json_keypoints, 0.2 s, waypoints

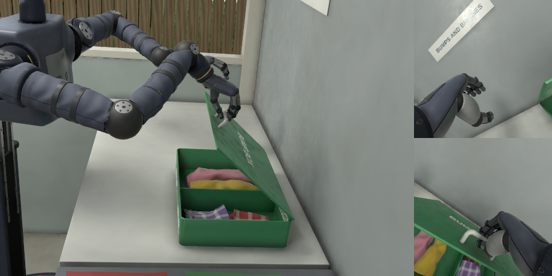R 605 78 306, 11 3 -99, 96 24 11, 2, tips 16 37 124, 22 54 125, 4 54 125, -12 57 121, -27 53 108. L 535 412 303, 64 18 -75, -72 -20 -66, 52, tips 15 -13 125, 21 -80 125, 4 -81 126, -12 -81 122, -27 -83 110. Base. Camera 746 -1334 832, -12 91 -39, 98 17 8
{"right": {"points": [591.9, 74.7, 425.7, 594.7, 75.5, 305.2, 615.8, 80.8, 307.7], "thumb": [15.6, 37.3, 123.6], "index": [21.8, 54.2, 125.0], "middle": [4.5, 54.4, 125.0], "ring": [-11.9, 56.6, 120.9], "little": [-27.3, 52.8, 108.2]}, "left": {"points": [458.8, 390.1, 393.2, 509.3, 404.4, 279.5, 561.3, 419.1, 327.2], "thumb": [14.6, -13.2, 124.7], "index": [21.0, -80.1, 125.3], "middle": [3.9, -80.5, 125.6], "ring": [-12.4, -81.0, 121.7], "little": [-27.3, -82.5, 109.5]}, "base": [0.0, 0.0, 0.000]}

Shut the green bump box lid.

{"right": {"points": [568.2, 69.7, 406.9, 575.4, 71.9, 286.7, 594.6, 76.6, 289.6], "thumb": [17.9, 59.5, 114.1], "index": [20.5, 43.2, 120.6], "middle": [4.7, 47.3, 121.4], "ring": [-11.5, 52.7, 119.3], "little": [-27.0, 51.6, 107.8]}, "left": {"points": [459.5, 399.7, 376.7, 503.6, 413.1, 260.2, 557.8, 429.4, 304.9], "thumb": [14.7, -13.3, 124.7], "index": [20.9, -80.3, 125.3], "middle": [3.9, -80.6, 125.5], "ring": [-12.3, -81.2, 121.7], "little": [-27.1, -82.9, 109.3]}}
